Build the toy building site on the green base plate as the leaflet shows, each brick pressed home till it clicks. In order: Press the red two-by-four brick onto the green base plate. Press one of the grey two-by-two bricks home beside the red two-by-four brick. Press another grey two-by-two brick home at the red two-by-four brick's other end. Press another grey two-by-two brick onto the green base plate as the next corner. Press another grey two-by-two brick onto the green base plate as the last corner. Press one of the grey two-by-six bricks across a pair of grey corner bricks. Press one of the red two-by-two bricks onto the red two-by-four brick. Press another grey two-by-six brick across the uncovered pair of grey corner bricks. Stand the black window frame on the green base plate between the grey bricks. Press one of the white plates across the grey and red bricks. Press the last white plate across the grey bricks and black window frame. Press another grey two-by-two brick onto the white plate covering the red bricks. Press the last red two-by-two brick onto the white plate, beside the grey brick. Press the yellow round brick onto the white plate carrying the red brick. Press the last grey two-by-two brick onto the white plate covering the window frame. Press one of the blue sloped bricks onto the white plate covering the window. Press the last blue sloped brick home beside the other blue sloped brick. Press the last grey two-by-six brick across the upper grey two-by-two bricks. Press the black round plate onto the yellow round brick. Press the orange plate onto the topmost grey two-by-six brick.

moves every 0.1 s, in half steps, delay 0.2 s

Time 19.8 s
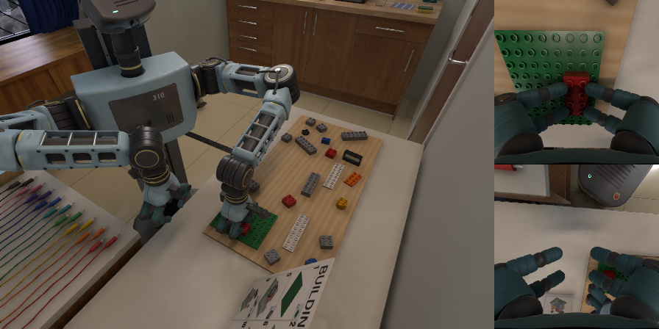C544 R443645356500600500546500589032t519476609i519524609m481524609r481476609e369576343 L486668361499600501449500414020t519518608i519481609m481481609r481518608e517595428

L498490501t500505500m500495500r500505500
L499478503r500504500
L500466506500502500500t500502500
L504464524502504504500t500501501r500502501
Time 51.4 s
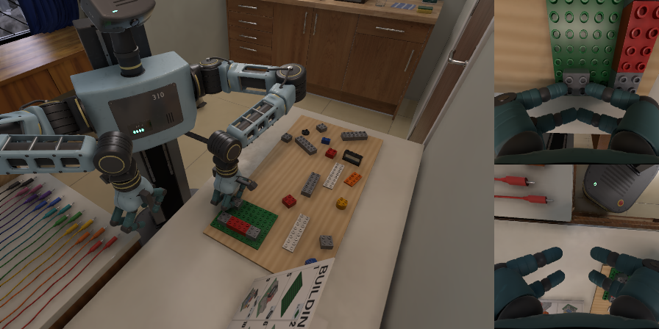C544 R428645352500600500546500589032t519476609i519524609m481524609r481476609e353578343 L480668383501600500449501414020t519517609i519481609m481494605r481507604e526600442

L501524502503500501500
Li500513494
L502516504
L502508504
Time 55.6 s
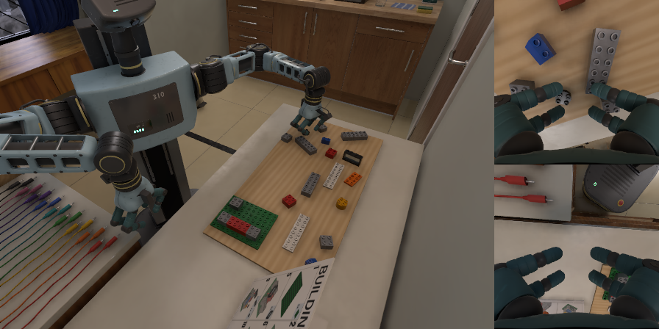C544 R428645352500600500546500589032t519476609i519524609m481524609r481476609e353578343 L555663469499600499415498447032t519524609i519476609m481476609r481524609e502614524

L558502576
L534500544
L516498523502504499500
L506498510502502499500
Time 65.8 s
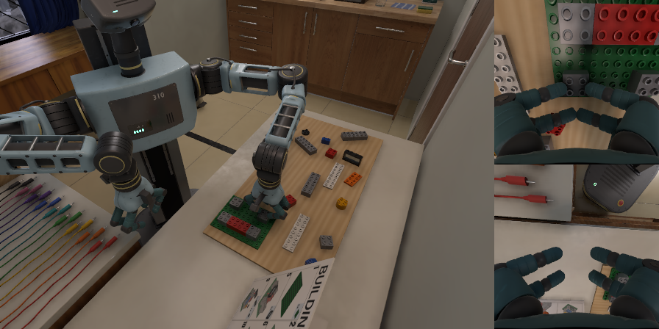C544 R428645352500600500546500589032t519476609i519524609m481524609r481476609e353578343 L507668373498600501414498551023t519519609i519480609m481492605r481508604e527602445

L501476502i500498500m500488503r500512503
L504466505r500507503
L520462517m500496502r500504502
L540468533
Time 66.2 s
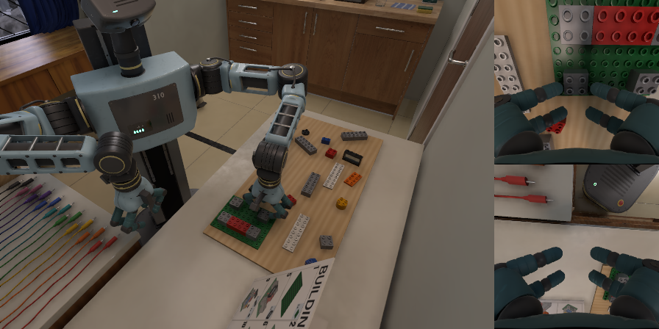C544 R428645352500600500546500589032t519476609i519524609m481524609r481476609e353578343 L507665373498600501414498551032t519524609i519476609m481478608r481522608e527601446

L572480557
L599492580499500498500
L621502597
L633508605
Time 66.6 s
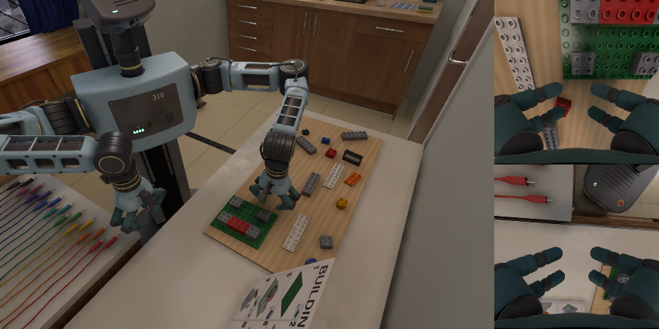C544 R428645352500600500546500589032t519476609i519524609m481524609r481476609e353578343 L515661379498600501414498551032t519524609i519476609m481476609r481523609e530600454

L630510604
L621510597501500497500
L595508577
L570506557501498497500
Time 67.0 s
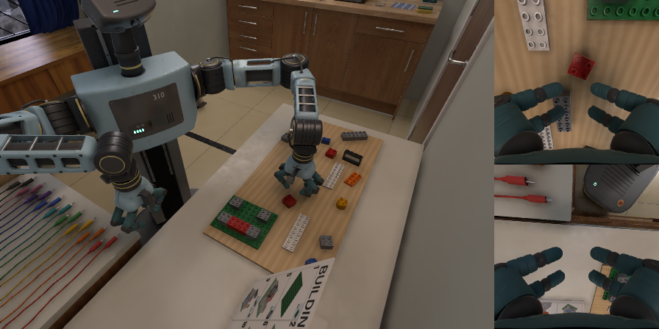C544 R428645352500600500546500589032t519476609i519524609m481524609r481476609e353578343 L535663394499600500414499551032t519524609i519476609m481476609r481523609e531603470

L541504535
hold
hold
hold
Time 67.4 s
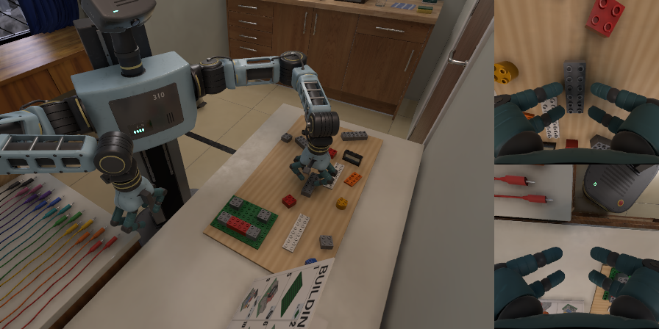C544 R428645352500600500546500589032t519476609i519524609m481524609r481476609e353578343 L544664401499600500413499550032t519524609i519476609m481476609r481523609e531604476

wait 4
L497498499
hold
hold
L496498500
hold
hold
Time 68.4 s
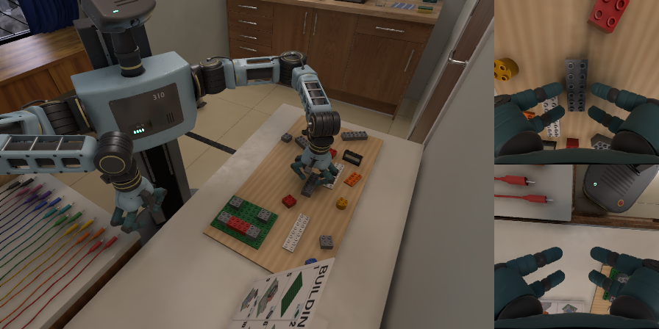C544 R428645352500600500546500589032t519476609i519524609m481524609r481476609e353578343 L544664401500600500413500550032t519524609i519476609m481476609r481523609e531604476

L498498501
L498500501
L501506502
L502516504499500498500e499494498
L502524504e500498500
L501530502t500494500i500506500m500506500r500494500
L498526501t500497500i500503500m500502500r500498500
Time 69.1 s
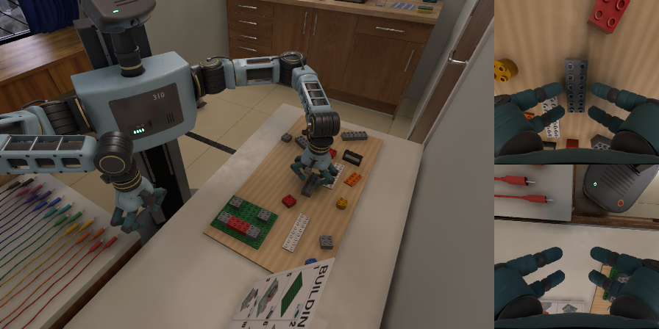C544 R428645352500600500546500589032t519476609i519524609m481524609r481476609e353578343 L544665401500600500413500550032t519524609i519476609m481476609r481523609e531603476

L498522501t500497498i500505498m500505498r500495498
L498514501t500495500i500505500m500505500r500495500
hold
L498504501i500504501m500504501r500496501
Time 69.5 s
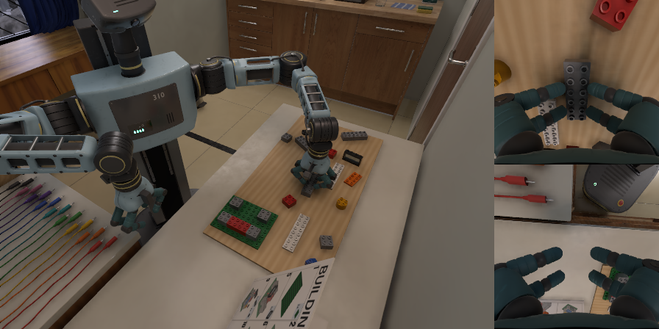C544 R428645352500600500546500589032t519476609i519524609m481524609r481476609e353578343 L545669401500600500413500550024t519520608i519480608m481480608r481520608e531604476

Lt500499499i500502499m500502499r500499499
Lt500497497i500506496m500507496r500495496
Lt500494495i500510493m500510493r500491493
L499500503t500493495i500511493m500511493r500489493
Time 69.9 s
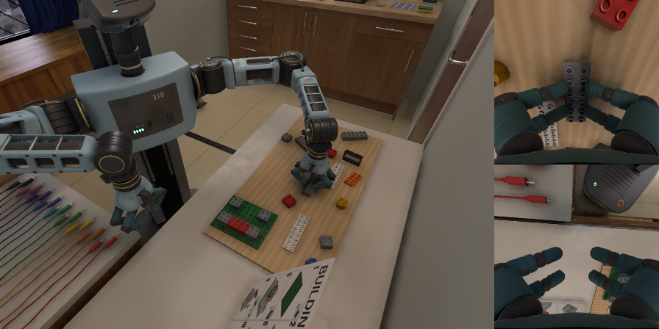C544 R428645352500600500546500589032t519476609i519524609m481524609r481476609e353578343 L545669401501600500413501550020t519518609i519482609m481482609r481518609e531604476

L498494501
L496480502
L493464499
L479450487
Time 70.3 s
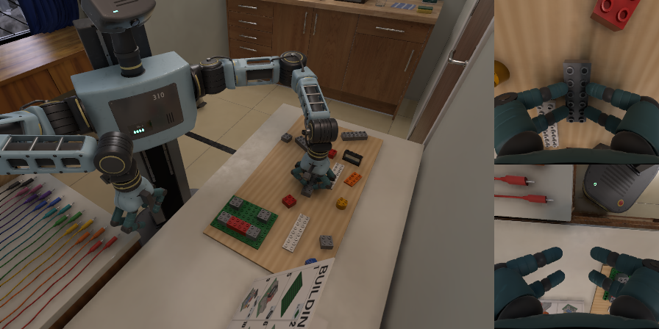C544 R428645352500600500546500589032t519476609i519524609m481524609r481476609e353578343 L545669401500600500413500550020t519518609i519482609m481482609r481518609e531604476

L461444469
L434456441
L409472417
L388486399
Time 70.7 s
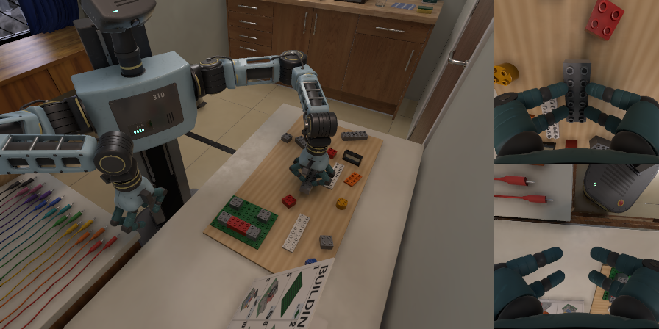C544 R428645352500600500546500589032t519476609i519524609m481524609r481476609e353578343 L540662398501600500413500550020t519518609i519482609m481482609r481518609e531602474

L373494389e491482386
L367498385
L364500383498502501500
L374500390
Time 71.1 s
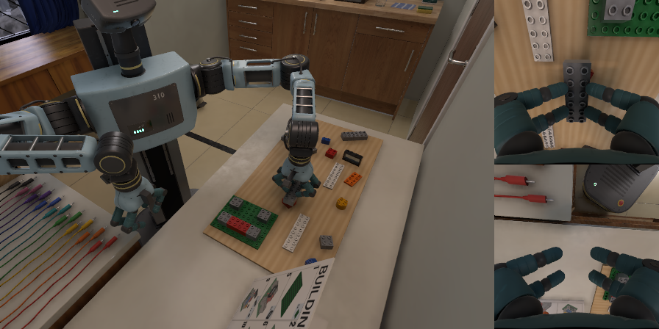C544 R428645352500600500546500589032t519476609i519524609m481524609r481476609e353578343 L523660382501600501413500550020t519518609i519482609m481482609r481518609e530600458

L384500399
L407500422
L433500444
L460500467
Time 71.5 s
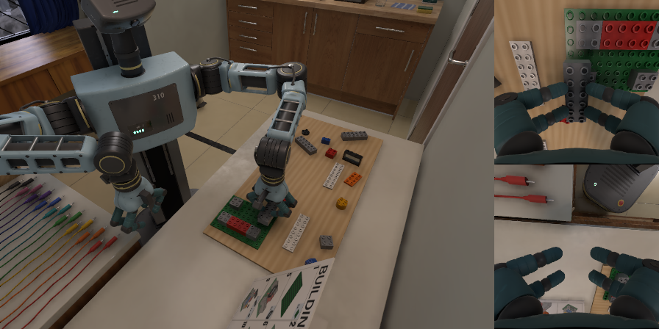C544 R428645352500600500546500589032t519476609i519524609m481524609r481476609e353578343 L505661366501600501414500551020t519518609i519482609m481482609r481518609e525599440

hold
hold
hold
L498498501
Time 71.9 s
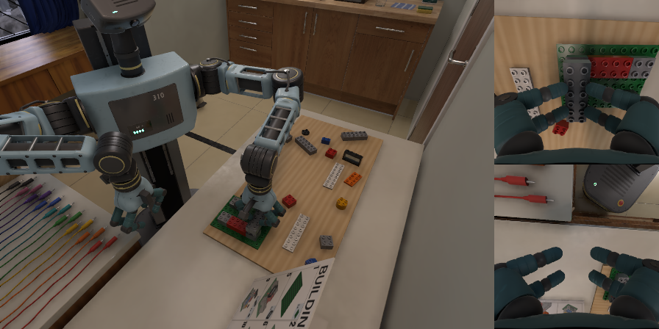C544 R428645352500600500546500589032t519476609i519524609m481524609r481476609e353578343 L501661362501600500414500551020t519518609i519482609m481482609r481518609e523599435

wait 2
L499502503
L501504502
L501506502
hold
L499506503
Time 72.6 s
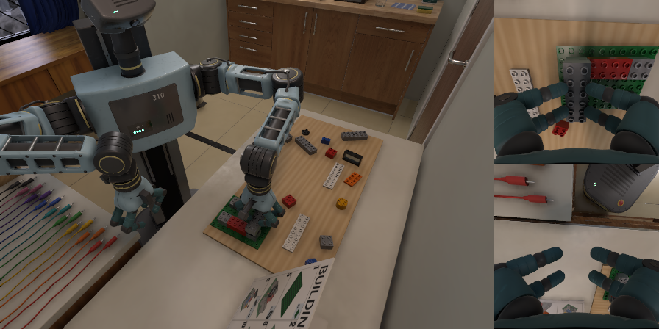C544 R428645352500600500546500589032t519476609i519524609m481524609r481476609e353578343 L500661362500600500414501551020t519518609i519482609m481482609r481518609e523600435

L498506501
L499508503
L498510501
L499512503
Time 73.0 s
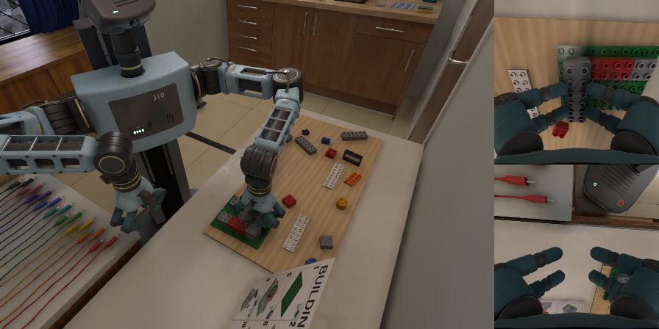C544 R428645352500600500546500589032t519476609i519524609m481524609r481476609e353578343 L501662362500600500414500551020t519518609i519482609m481482609r481518609e523600435

L498516501
L499520503
L499524503
L501530502
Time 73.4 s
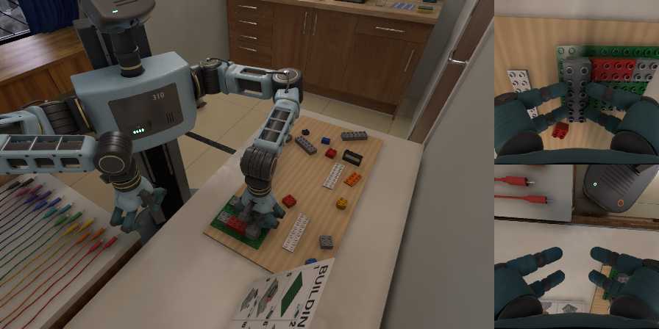C544 R428645352500600500546500589032t519476609i519524609m481524609r481476609e353578343 L501662362501600499414501551020t519518608i519482609m481482609r481518608e523600435

L500530500
L501528502
hold
L501522502
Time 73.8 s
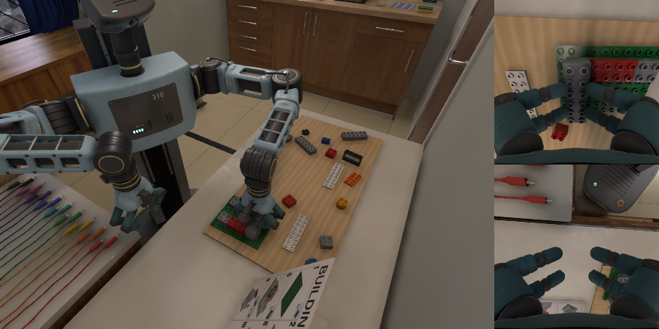C544 R427645352500600500546500589032t519476609i519524609m481524609r481476609e353578343 L500663362501600499414501551020t519518608i519482608m481482608r481518608e523601435

L501516502
L501510502
L501506502
L500500500
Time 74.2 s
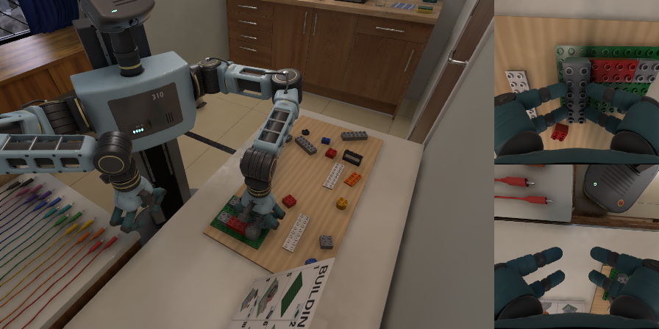C544 R427645352500600500546500589032t519476609i519524609m481524609r481476609e353578343 L500663362501600499414501551020t519518608i519482608m481482608r481518607e523601435

L498496501
L498492501
L498490501
hold
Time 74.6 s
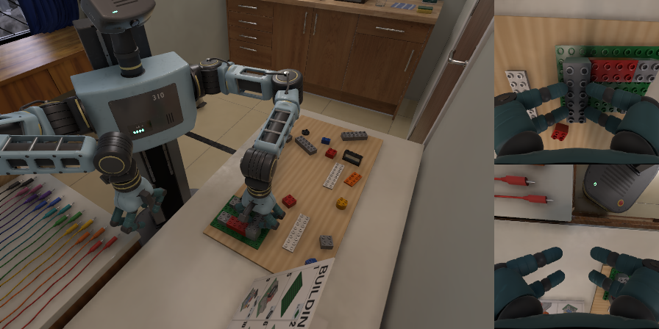C544 R428645352500600500546500589032t519476609i519524609m481524609r481476609e353578343 L501663362501600500414501551020t519518608i519482608m481482608r481518608e523601435

hold
hold
hold
hold
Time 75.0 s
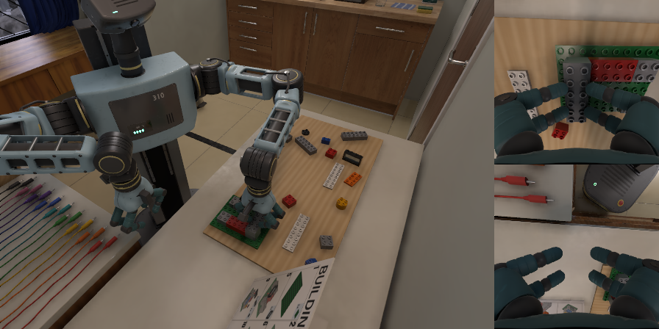C544 R428645352500600500546500589032t519476609i519524609m481524609r481476609e353578343 L500662362501600500414501551020t519518608i519482609m481482609r481518609e523600435

hold
hold
L500500504
hold
hold
L501498502
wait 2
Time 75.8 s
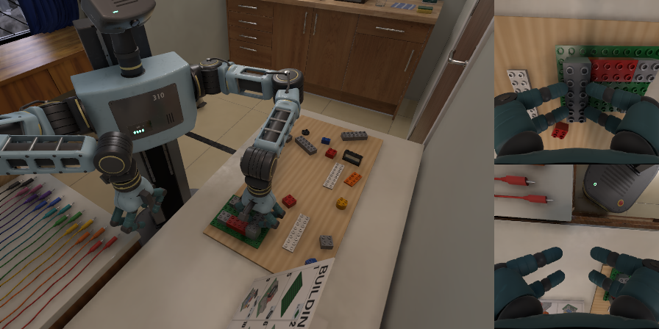C544 R428645352500600500546500589032t519476609i519524609m481524609r481476609e353578343 L501662362501600500414501551020t519518608i519482609m481482609r481518609e523600435

L499498503
Lt500495497i500508496m500508495r500492495
L499502503t500498499i500503498m500503498r500497498
L499504503t500501500i500499500m500499500r500501500
Lt500503500i500496500m500496500r500503500
Lt500505500i500495500m500495500r500505500
L498496501i500495500m500495500r500505500
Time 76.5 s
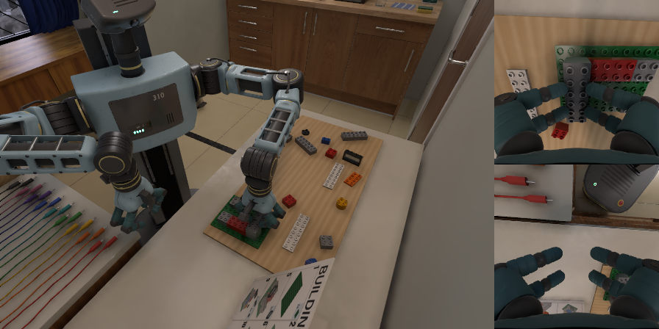C544 R428645352500600500546500589032t519476609i519524609m481524609r481476609e353578343 L501663362500600500414501551022t519519608i519481609m481481609r481519609e523601435

L499490503t500503500
L501478502
L505468507500502500500
L522470521500510500500
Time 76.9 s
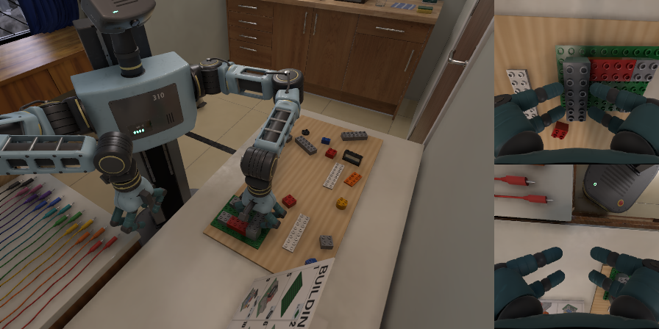C544 R428645352500600500546500589032t519476609i519524609m481524609r481476609e353578343 L501662362500600500414501551031t519524608i519477609m481476609r481523609e523600435

L542478543500518500500e520490542
L576496572500532500500t500500501e533496577
L601510596500544500500
L616524610500550500500
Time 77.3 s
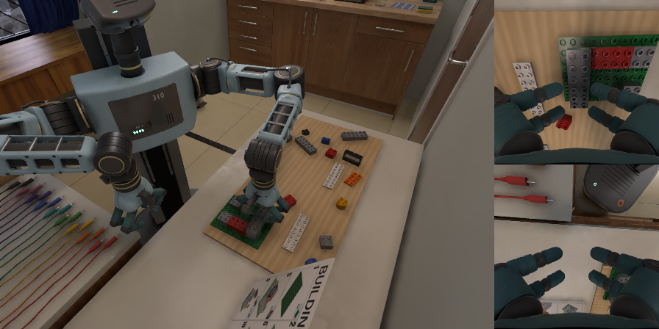C544 R428645352500600500546500589032t519476609i519524609m481524609r481476609e353578343 L506658367500600500418501557031t519524609i519476609m481476609r481524609e525599441

L614530611501550502500
L593528593503542501500
L568522569502530499500
L541512541502518499500
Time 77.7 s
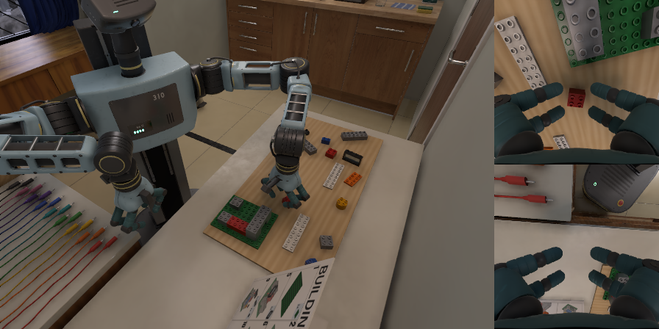C544 R428645352500600500546500589032t519476609i519524609m481524609r481476609e353578343 L523662382499600499435500576031t519524609i519476609m481476609r481524609e531601459

hold
hold
hold
hold
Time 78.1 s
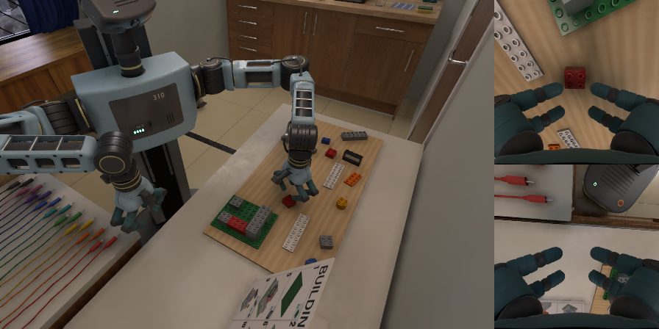C544 R428645352500600500546500589032t519476609i519524609m481524609r481476609e353578343 L528664387500600500441500581031t519524609i519476609m481476609r481524609e531602464

hold
L500508500
L504516498
L504526500
L503530501t500495499i500505500m500505500r500495500
L501526502
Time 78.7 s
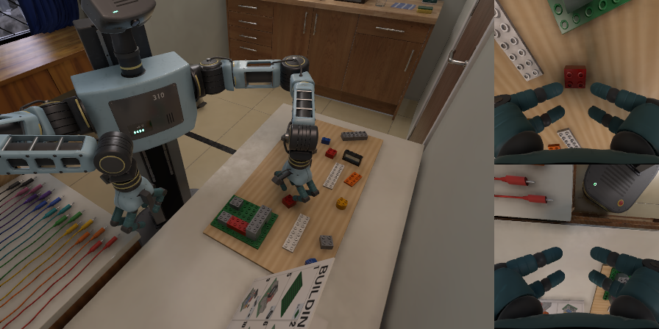C544 R428645352500600500546500589032t519476609i519524609m481524609r481476609e353578343 L528665387500600500441500581031t519524609i519476609m481476609r481524609e531603463

L498520501499502498500t500495499
L498514501t500495500i500505500m500505500r500495500
Lt500496500i500505500m500505500r500496500
L498504501t500496500r500496500
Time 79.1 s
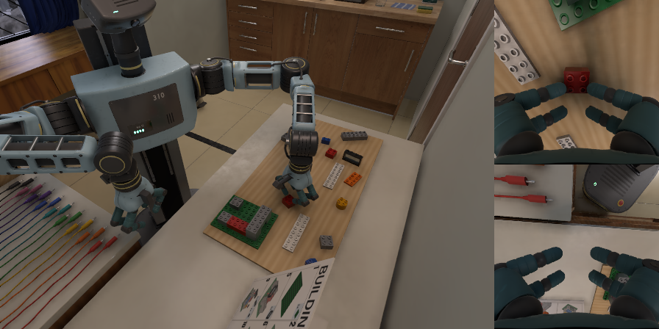C544 R428645352500600500546500589032t519476609i519524609m481524609r481476609e353578343 L529669387500600500441500581022t519519609i519481609m481481609r481519609e531604463

Lt500501500i500499500m500505500r500496500
Lm500505501r500496501
Lt500501500r500496501
Lt500499500i500502500m500501500r500499500
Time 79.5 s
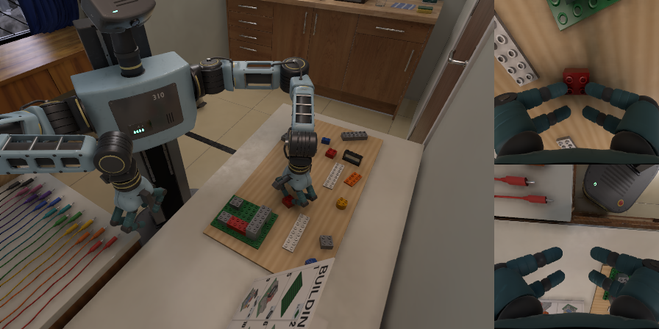C544 R428645352500600500546500589032t519476609i519524609m481524609r481476609e353578343 L529669387500600500441500581020t519518609i519481609m481486609r481514609e531604463

Lt500496498i500506497m500503496r500496496
L498500501t500494497i500510495m500507494r500493494
L498494501t500493496i500511494m500508494r500492494
L498480501500498500500t500492496
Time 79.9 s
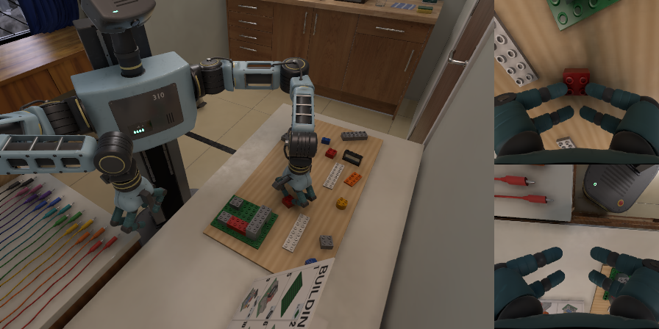C544 R428645352500600500546500589032t519476609i519524609m481524609r481476609e353578343 L529670387500600500441500581020t519518608i519481608m481491607r481510606e531604463

L496464500500496500500i500512493r500497498
L487438495500484500500
L473422487500468500500e497470488
L455426476500444500500e495470474
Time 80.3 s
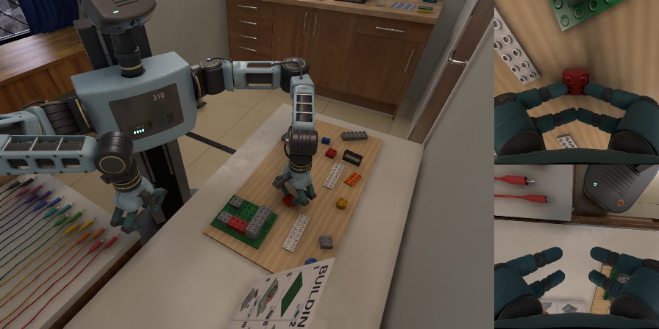C544 R428645352500600500546500589032t519476609i519524609m481524609r481476609e353578343 L528666387500600500440500580020t519517609i519481609m481494605r481507604e531603463

L438444465500422500500e493470457
L424468458500402500500
L414484451500390500500
L410494451500384500500
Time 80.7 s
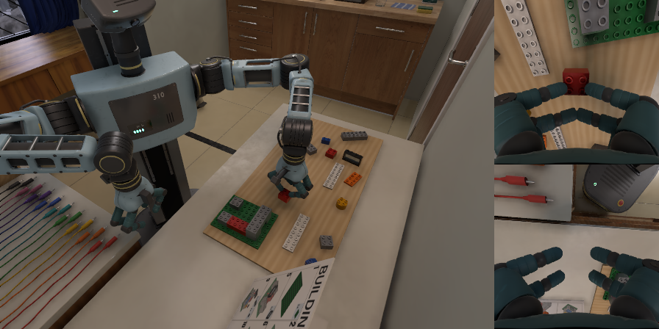C544 R428645352500600500546500589032t519476609i519524609m481524609r481476609e353578343 L521656382500600500416500555020t519517609i519481609m481494605r481507604e530599458

L407498450500382500500
L407500448500380500500
L407500448498380501500e473486427
L407500448498378501500
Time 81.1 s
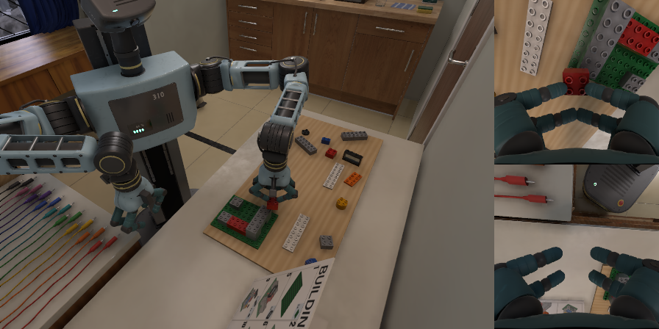C544 R428645352500600500546500589032t519476609i519524609m481524609r481476609e353578343 L508656375501600500400501498020t519517609i519481609m481494605r481507604e528597448

L409500449498380501500
L413500452498386501500
L423500456498398501500
L439500467498420501500
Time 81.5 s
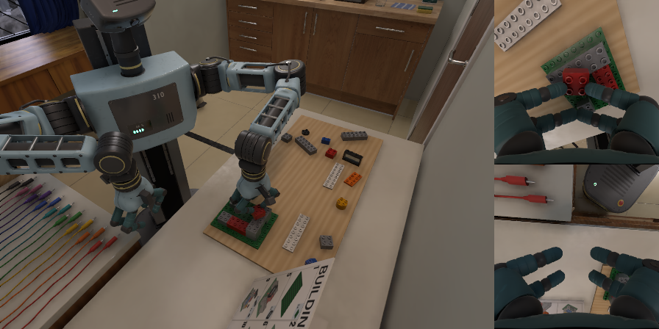C544 R428645352500600500546500589032t519476609i519524609m481524609r481476609e353578343 L494656367501600500420501440020t519517609i519481609m481494605r481507604e523595437

L456498477498442501500
L473498487500466500500
hold
hold
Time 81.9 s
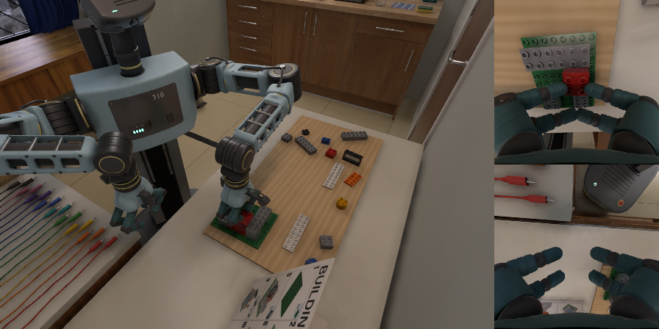C544 R428645352500600500546500589032t519476609i519524609m481524609r481476609e353578343 L486656362500600500446500416020t519517609i519481609m481494605r481507604e519595431

L498500501498498501500
hold
hold
hold
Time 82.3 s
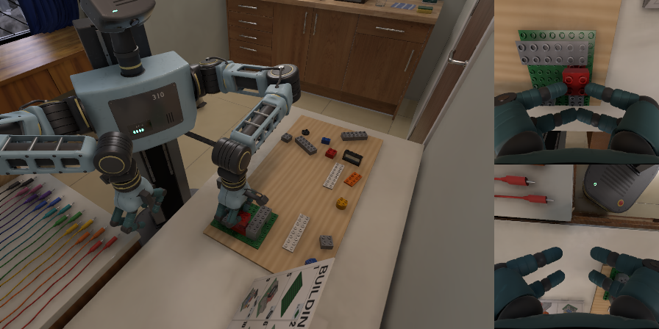C544 R428645352500600500546500589032t519476609i519524609m481524609r481476609e353578343 L485656362500600500449500414020t519517609i519481609m481494605r481507604e519595430

L499502503504500498500
L497508503506500498500
L497518503
L499528503503500497500
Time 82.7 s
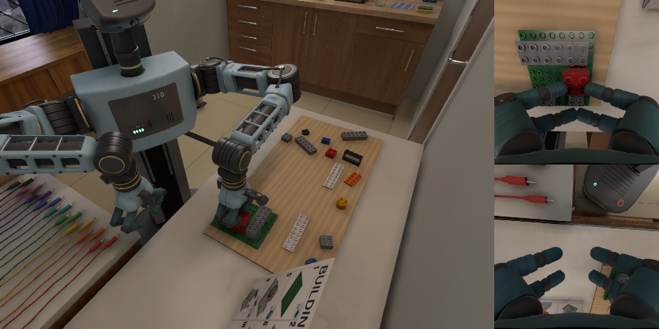C544 R428645352500600500546500589032t519476609i519524609m481524609r481476609e353578343 L485656362501600501449501414020t519517609i519481609m481494605r481507604e519595430

L501528502
L501524502
hold
L500508500
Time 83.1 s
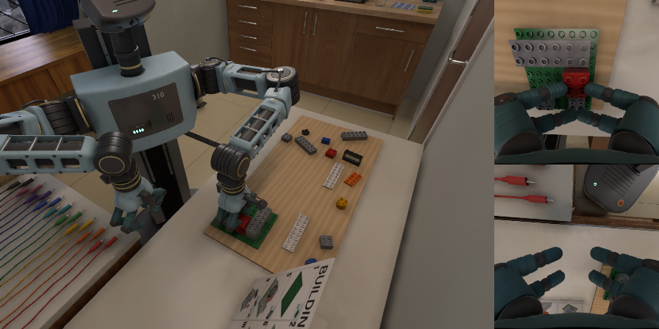C544 R428645352500600500546500589032t519476609i519524609m481524609r481476609e353578343 L485660362502600502449503414020t519517609i519481609m481494605r481507604e518596429

hold
Li500513492
hold
hold
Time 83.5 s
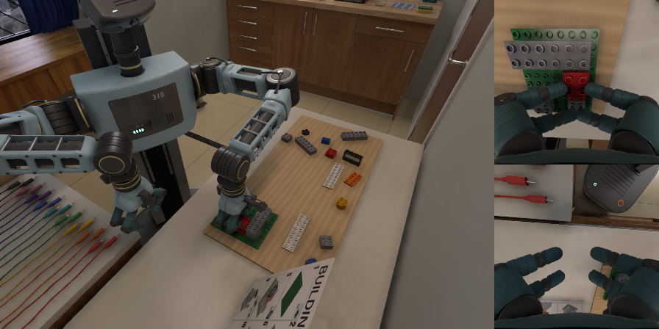C544 R428645352500600500546500589032t519476609i519524609m481524609r481476609e353578343 L485661362502600502449503414020t519517609i519481609m481494605r481507604e518597429

hold
L499502503499500503500
L501504502
L501506502
L501508502
L499510503
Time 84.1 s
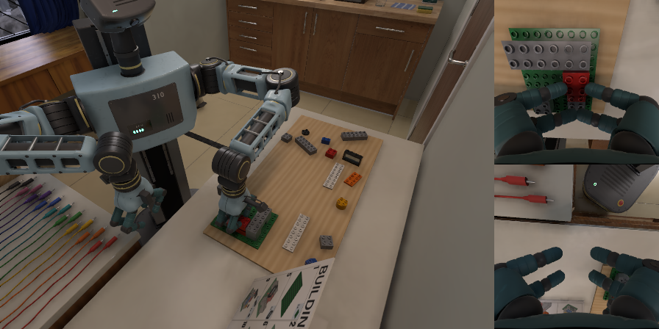C544 R428645352500600500546500589032t519476609i519524609m481524609r481476609e353578343 L485662362501600502449502414020t519517609i519481609m481494605r481507604e518597429

L499514503
L499520503
L499524503
L499524503
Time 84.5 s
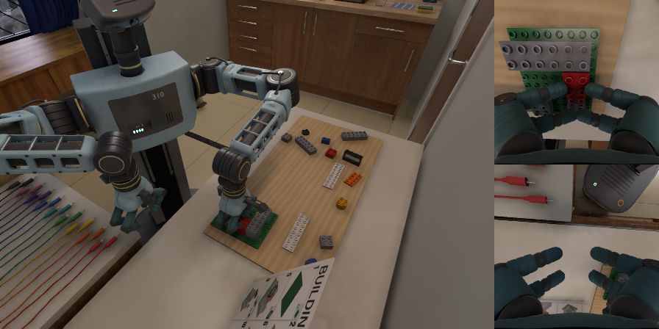C544 R428645352500600500546500589032t519476609i519524609m481524609r481476609e353578343 L485663362501600501449502414020t519517609i519481609m481494605r481507604e518598429

L499524503
hold
L499516503
L499510503
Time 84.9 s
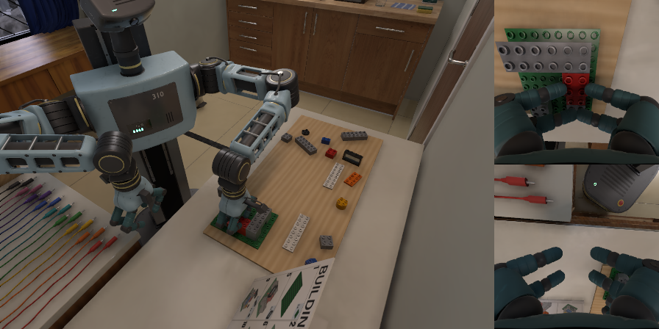C544 R427645352500600500546500589032t519476609i519524609m481524609r481476609e353578343 L485664361502600501449502414020t519517607i519481607m481494605r481507604e518598429

L499502503
L499496503
L499494503
L499492503
hold
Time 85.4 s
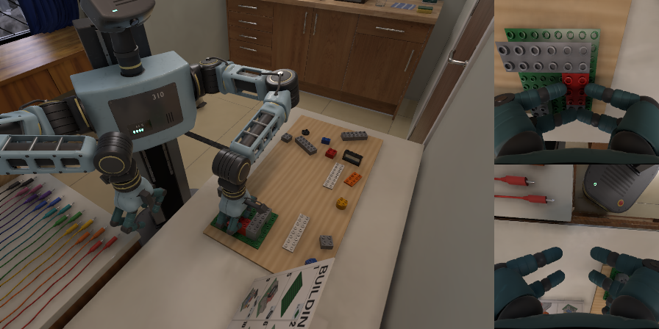C544 R428645352500600500546500589032t519476609i519524609m481524609r481476609e353578343 L485663362501600501449502414020t519517608i519481608m481494605r481507604e518598429

L499494503
hold
hold
hold
